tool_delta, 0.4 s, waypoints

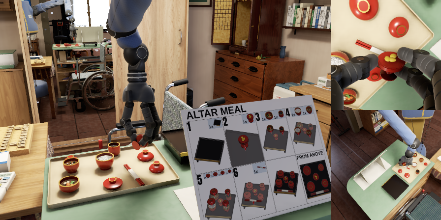R -81 382 837, 3 98 -21, 82 -14 -55, 26, tips 0 -23 176, 15 27 178, -15 24 177. Base. Camera 502, 0 33 95, 100 0 0

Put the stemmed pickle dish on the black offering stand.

R560529489499531520485t500506498i500494499m500495499 B500500500
